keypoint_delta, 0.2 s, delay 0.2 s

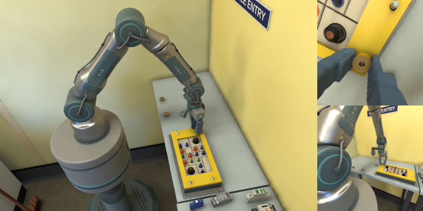R 82 913 835, 0 100 0, -35 0 94, 26. Base. Camera 973, -7 67 74, 99 11 0

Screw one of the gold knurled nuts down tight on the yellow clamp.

R511500498472501527526501473 B500500500
